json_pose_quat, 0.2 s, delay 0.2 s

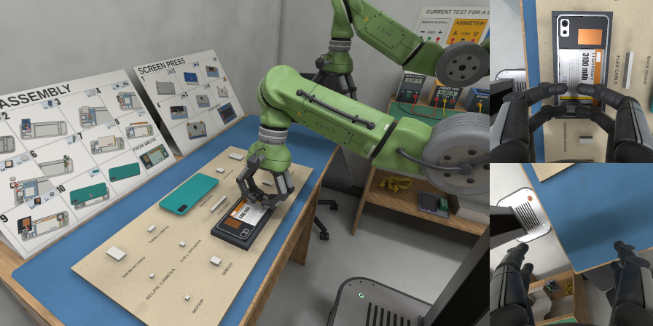R 418 -200 982, 0 2 -100, 93 -37 0, 126, tips 18 -74 147, 18 74 147, -18 74 147, -18 -74 147. L 451 202 853, 1 21 -98, 100 -2 0, 11, tips 18 14 131, 18 -13 130, -18 -14 130, -18 14 130. Base. Camera 265 616 1239, 42 -74 -53, -87 -49 0
{"right": {"position": [0.418, -0.200, 0.982], "rotation": [0.007, -0.827, -0.562, -0.006], "gripper": 0.126, "thumb": [0.018, -0.074, 0.147], "index": [0.018, 0.074, 0.147], "middle": [-0.018, 0.074, 0.147], "ring": [-0.018, -0.074, 0.147]}, "left": {"position": [0.451, 0.202, 0.853], "rotation": [0.073, -0.709, -0.697, -0.077], "gripper": 0.011, "thumb": [0.018, 0.014, 0.131], "index": [0.018, -0.013, 0.130], "middle": [-0.018, -0.014, 0.130], "ring": [-0.018, 0.014, 0.130]}, "base": [0.000, 0.000, 0.000]}

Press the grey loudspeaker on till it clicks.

{"right": {"position": [0.417, -0.200, 0.982]}, "left": {"position": [0.451, 0.203, 0.842], "gripper": 0.012, "index": [0.018, -0.014, 0.131], "ring": [-0.018, 0.014, 0.131]}}
